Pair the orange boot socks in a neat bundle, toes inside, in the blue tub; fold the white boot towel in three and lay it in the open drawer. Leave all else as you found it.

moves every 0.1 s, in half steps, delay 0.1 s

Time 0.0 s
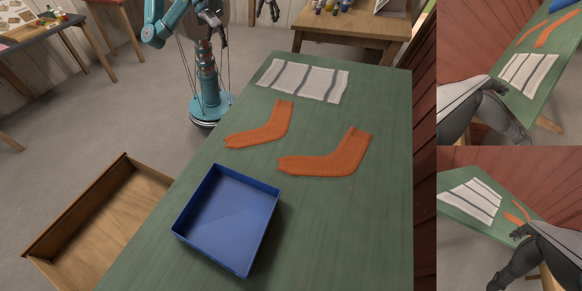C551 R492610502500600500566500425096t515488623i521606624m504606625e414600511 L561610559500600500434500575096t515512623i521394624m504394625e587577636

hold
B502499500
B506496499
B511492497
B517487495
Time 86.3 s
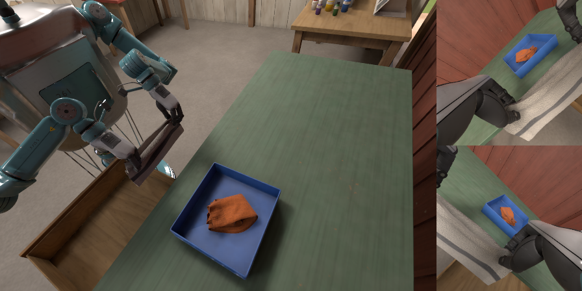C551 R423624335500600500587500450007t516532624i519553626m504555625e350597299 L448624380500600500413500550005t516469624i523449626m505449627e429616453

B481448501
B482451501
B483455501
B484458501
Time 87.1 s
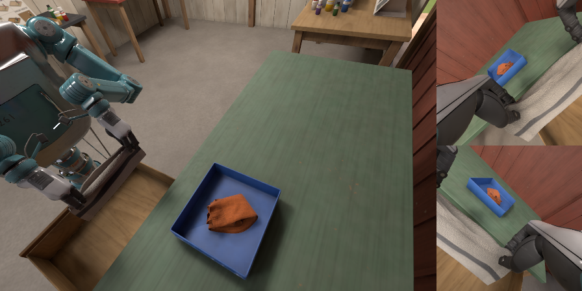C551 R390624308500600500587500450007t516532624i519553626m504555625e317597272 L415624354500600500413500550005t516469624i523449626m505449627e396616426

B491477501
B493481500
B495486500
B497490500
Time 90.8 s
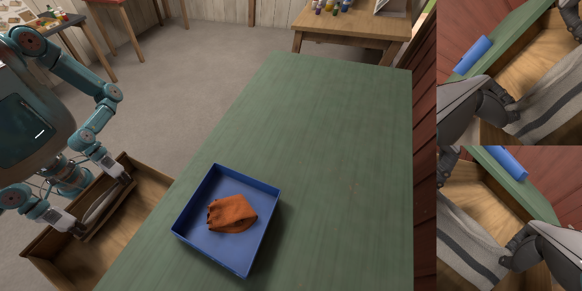C551 R364674304500600500587500450007t516532624i519553626m504555625e287614268 L390673350500600500414499550005t516469624i523449626m505449627e366628436

R547550472 L549552473e511498470
R547546474502502501500 L549546473500500500500e512496466
R545544474503502505500 L545544474501500504500
R543540475506500509500 L541540475505500511500
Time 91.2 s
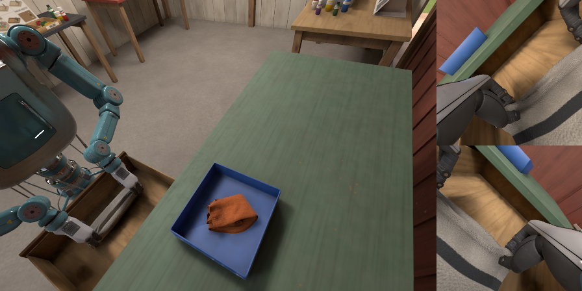C551 R374684299498600501586502450007t516532624i519553626m504555625e293616272 L400684344499600501414499550005t516469624i523449626m505449627e369628429

R536534479508500515500 L536534479508500515500
R525524484508500515500 L527524485508500515500
R516514490507500511500 L517514492507500511500
R509508494505500505500 L507506496503500505500
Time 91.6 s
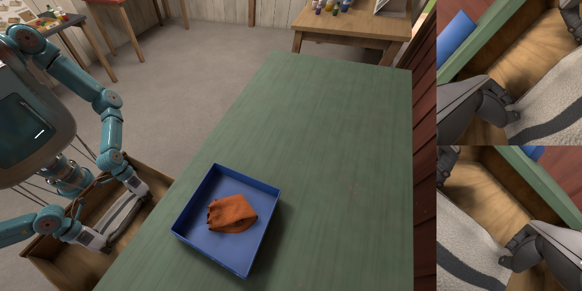C551 R380691295489599506586513450007t516532624i519553626m504554625e301615275 L407691340489599506414487550005t516469625i523449626m505449627e372626420

hold
R500502500
hold
hold
R501502498 L504504499
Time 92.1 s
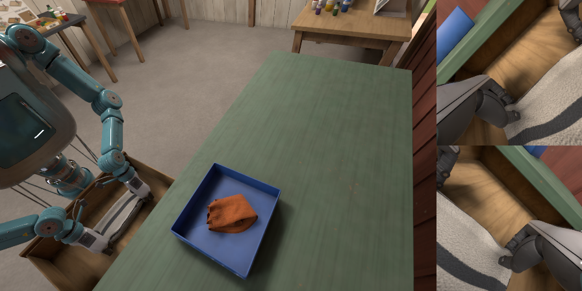C551 R381691295487599508585515450007t516532624i519553626m504554625e303615276 L407691340487599507414485550005t516470625i523450626m505449627e373625418

R505502497t501513496i501493497m500499498 L506504499t500486496i498506497m499502497
R507502496t500500499i502509500m500509500 L506504499t500498499i499491500m499489499
R507502496t499492500i502516500m500516500 L508504498t499507500i499482501m499481499
R505502497t499490500i501515499m500515500 L508504498t499509500i499481499
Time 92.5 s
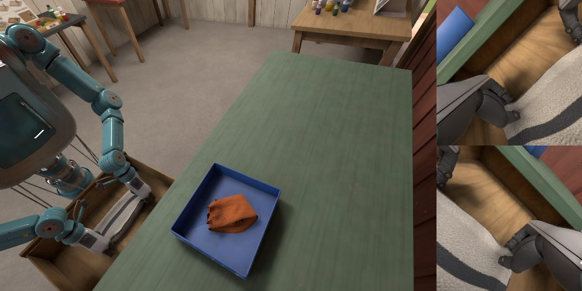C551 R382691294487599508585515450012t516531624i520558626m504559625e303615276 L408691339487599507414485550010t516469624i522444626m504443626e373625417

R505502497t499490500i501515498m500511500 L505502497t499510500i499484498m500486499
R505500497t499492500i500507499m500504500 L505502497t499508500i499493499m500494500
R505500497t499494500i500502500 L505500497i500499500m500498500
R509496496t499495500 L507496496t500504500
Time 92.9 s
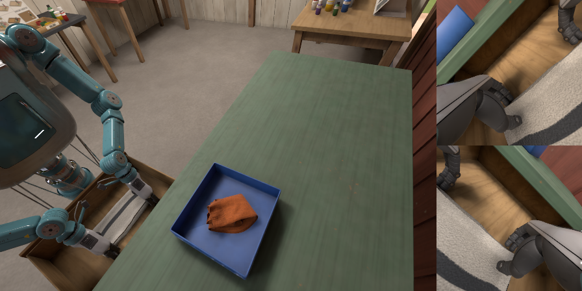C551 R383691293487599508585515450036t515521624i521573625m504572625e304614276 L410691338487599507414485550036t515479624i521427625m504428625e374624416

R511488495t499493500i500502500m500503500 L511488495t500506500i500498500m500497500
R513468493t500488500i500509500m500509500e511482487 L513470493t500511499i500491500m500491500
R509450494t500486500i500514500m500514500 L509450494t500515499i500486500m500486500
R498430500t501486500i500517500m500517500 L498430500t500514500i500483500m500483500
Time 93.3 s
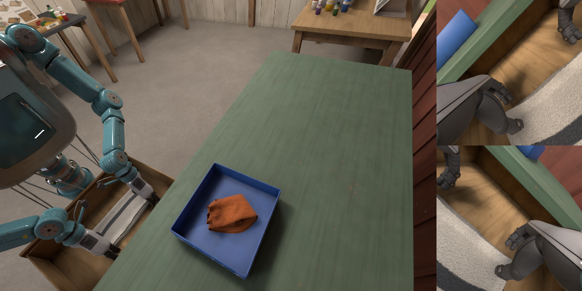C551 R386687292487599508585515450050t514512624i521577625m504577625e306613275 L412687337487599507414486550049t515487624i521423625m504423625e375623415

R485418508498500499500t501486500i500517500m500518500 L486418510500500498500t500514501i500482500m500482500
R473412517497500497500t501485500i500517500m500518500 L471414515497500497500t500514501i500485501m500482500e512496534
R463414524495500495500t500486499i500512500m500516500 L462416522497500495500t500514499i500485499m500484500e509498537
R455416528494500491500 L455418526496500491500e503500536
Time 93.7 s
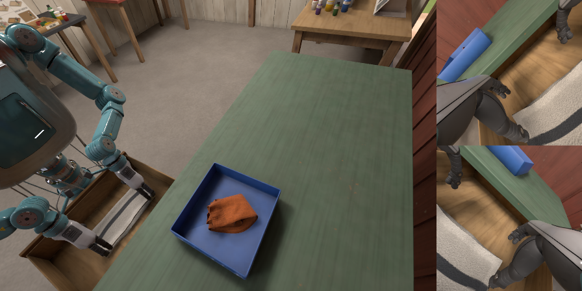C551 R382669294490599506586512450091t515493624i521600625m504599626e303608269 L408670339490599505414488550090t515506624i521401626m504401626e378622420

R453418528493500489500i500504499 L453420528495500489500
R453422528494500491500 L453424526496500491500
R457428525494500491500e487484482 L456430523496500493500
R467446518 L467446518496500493500
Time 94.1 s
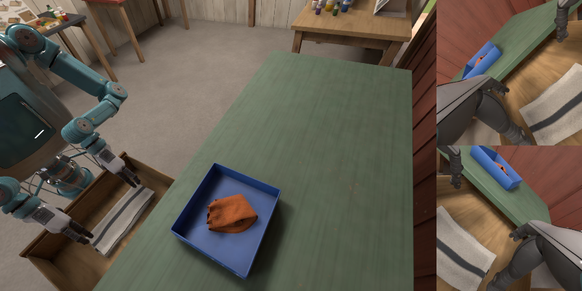C551 R372652300497600501586503450096t515488623i521605624m504606625e297605264 L398653345497600501413497550096t515512623i521396625m504394626e378622427

R481466513497500497500 L479466514
R491484506 L491484506
L498494500
R500500500
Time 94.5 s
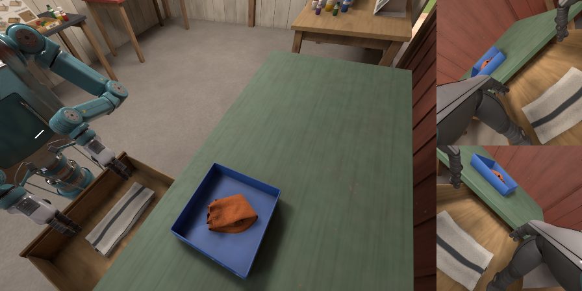C551 R369645302500600499586500450096t515488623i521605624m504606625e296604262 L395646347500600500413500550096t515512623i521396625m504394626e378622429

hold
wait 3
R500500502
hold
hold
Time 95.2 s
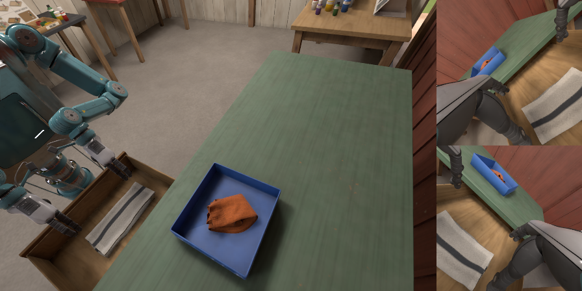C551 R369645302500600499586500450096t515488623i521605624m504606625e296604262 L395646347500600500413500550096t515512623i521396625m504394626e378622428

hold
hold
hold
hold
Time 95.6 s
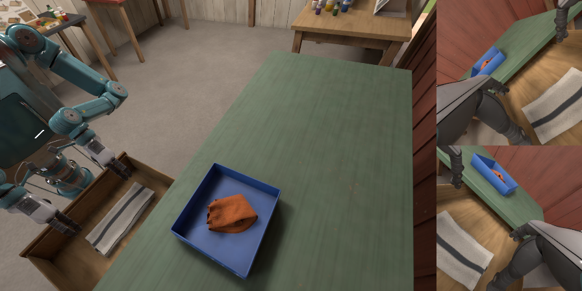C551 R369645302500600499586500450096t515488623i521605624m504606625e296604262 L395646347500600500413500550096t515512623i521396625m504394626e378622428

hold
hold
hold
hold
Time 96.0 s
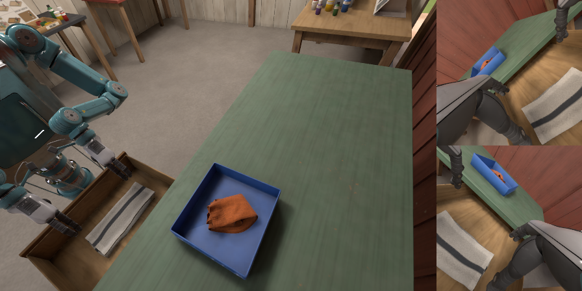C551 R369646302500600499586500450096t515488623i521605624m504606625e296604262 L395646347500600500413500550096t515512623i521396625m504394626e378622428

done
